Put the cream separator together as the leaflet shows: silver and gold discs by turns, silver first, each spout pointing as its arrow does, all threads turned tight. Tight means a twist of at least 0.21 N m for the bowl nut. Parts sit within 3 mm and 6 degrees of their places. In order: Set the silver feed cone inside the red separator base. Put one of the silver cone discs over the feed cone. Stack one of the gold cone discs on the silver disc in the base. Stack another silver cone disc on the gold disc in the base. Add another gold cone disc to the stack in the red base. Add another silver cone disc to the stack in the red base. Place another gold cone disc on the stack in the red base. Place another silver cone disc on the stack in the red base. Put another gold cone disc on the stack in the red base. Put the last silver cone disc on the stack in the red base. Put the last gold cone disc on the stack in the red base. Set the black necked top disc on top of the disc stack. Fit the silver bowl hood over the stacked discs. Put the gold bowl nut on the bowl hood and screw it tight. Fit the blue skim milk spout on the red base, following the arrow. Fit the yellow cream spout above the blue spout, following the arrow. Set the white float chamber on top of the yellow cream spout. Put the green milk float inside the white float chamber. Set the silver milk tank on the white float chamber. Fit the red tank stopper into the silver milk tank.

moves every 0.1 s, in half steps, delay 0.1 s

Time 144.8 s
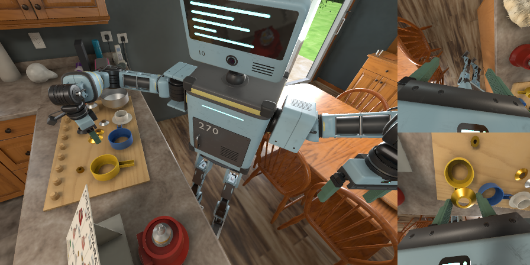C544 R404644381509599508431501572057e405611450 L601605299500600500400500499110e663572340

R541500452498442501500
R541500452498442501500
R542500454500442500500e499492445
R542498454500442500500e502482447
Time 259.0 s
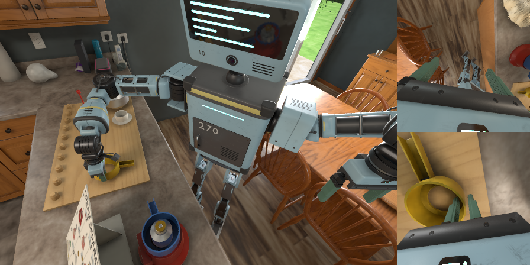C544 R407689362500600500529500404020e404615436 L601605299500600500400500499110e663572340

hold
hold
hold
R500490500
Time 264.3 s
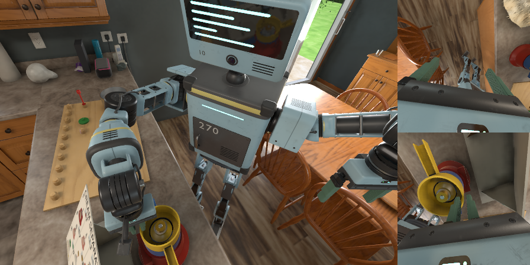C544 R467641293500600501408500460014e446594365 L601605299500600500400500499110e663572340

R413442554
R399458565500504500500
R393474573
R396488578502504499500
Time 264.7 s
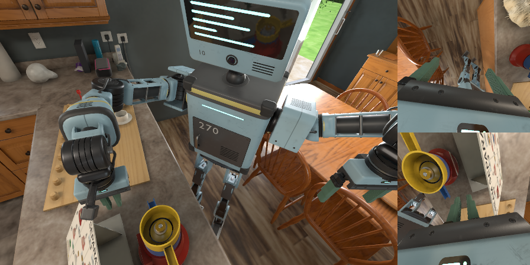C544 R448629306499600501407500462014e433587377 L601605299500600500400500499110e663572340

R399498583502506499500
R402508586500506500500e435506592
R404518590500506500540e441510595
R411526593500506500540
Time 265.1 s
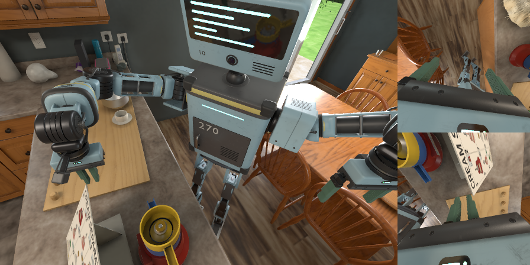C544 R427630325500600501406500466015e418588396 L601605299500600500400500499110e663572340

R417530597501508502540
R421534599501508502540
R427536603500508500538
R433538606500508500500
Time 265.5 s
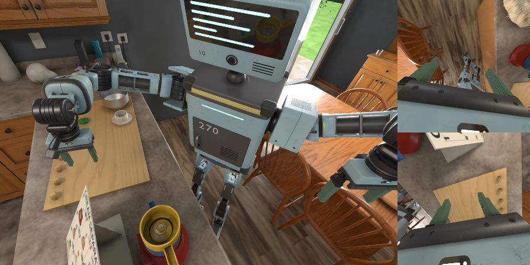C544 R409637346499600500404499471072e408594418 L601605299500600500400500499110e663572340

R439538610502508499500
R444538614502508499500
R449538616500506500500
R456536617500506500500
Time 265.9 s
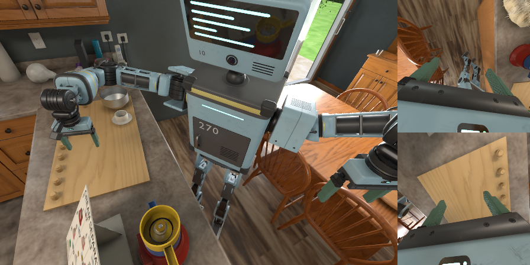C544 R397645371500600501403500477088e405602443 L601605299500600500400500499110e663572340

R463536620500508500500
R470538621500508500500
R475538623500506500500
R480538623502506499500e547538600
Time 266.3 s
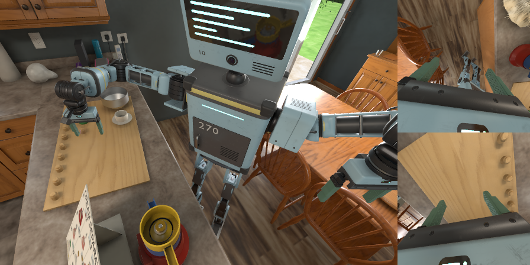C544 R390653398500600500402500482088e410610467 L601605299500600500400500499110e663572340

R483538625502506499500e557542594
R490538624500506500500e566542590
R496540628e574536588
R501540625500504500500e579532579
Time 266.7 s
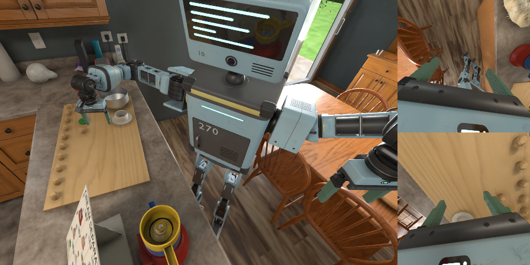C544 R388662425500600500401500486088e423619488 L601605299500600500400500499110e663573339

R504546617500504500500e578524568
R506556609502504499500e577522557
R507552584e562518542
R506548551e539512523
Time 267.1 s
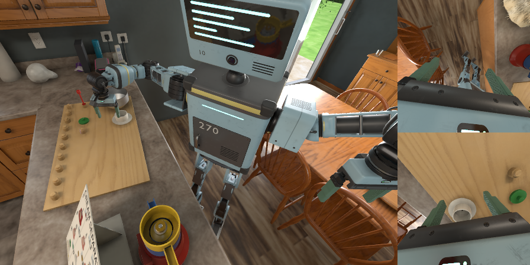C544 R390670447500600500401500488088e441625503 L601605299500600500400500499110e663572340

R501534524e519506511
hold
hold
hold
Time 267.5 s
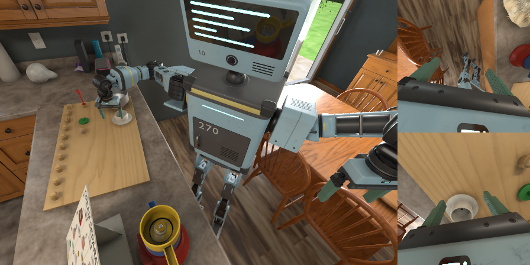C544 R390678455500600500401500489088e446627506 L601605299500600500400500499110e663572340

hold
B500499499
R500500500 B497496490
B493490476
B490486467
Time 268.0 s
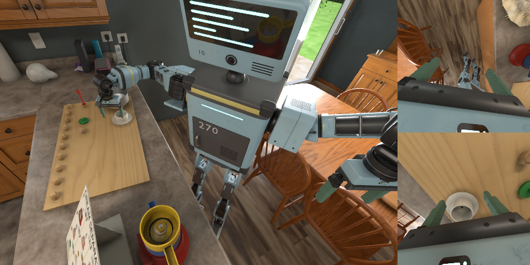C544 R391677458500600500400500491088e447627508 L599605299500600500400500501110e662572339

B492488473
hold
hold
hold
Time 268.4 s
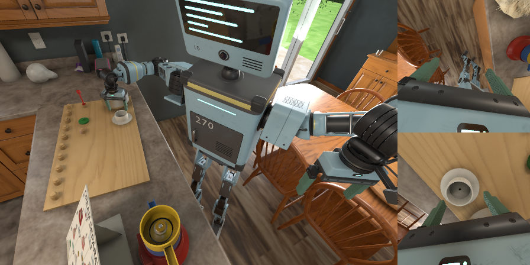C544 R392678474500600499400500497088e452627520 L589604302500600500400500507110e654572336

R503498496
hold
hold
hold
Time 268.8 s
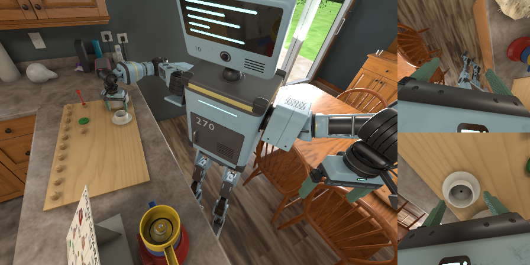C544 R392678472500600500400500497088e452627519 L590605301500600500400500507110e654572336

hold
hold
hold
R506512504
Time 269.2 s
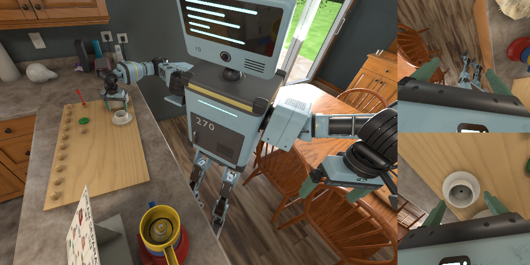C544 R392677472500600500400500497088e452627519 L590605300500600500400500507110e654572336

R513526507
R513536507
R509542504e511510503
R504540503e507512501
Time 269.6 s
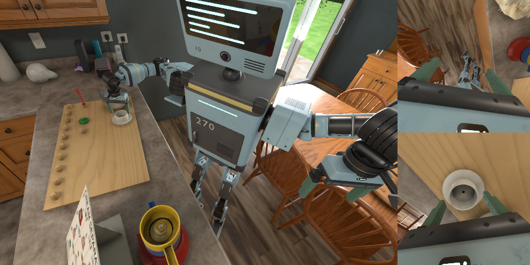C544 R394683473500600500400500497088e454627520 L590605300500600500400500507110e654572336

R500534500e502508499
R500528500e502506499
R500520500
R500512500
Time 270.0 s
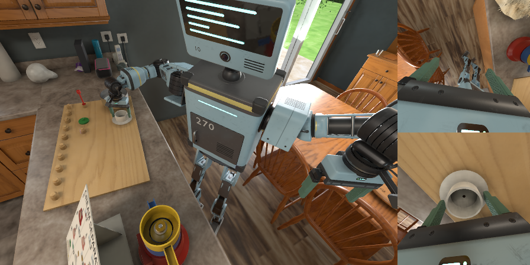C544 R395691473500600500400500497088e455629520 L590605300500600500400500507110e654572336

hold
R500500500501502502500
hold
R500500500500500500500
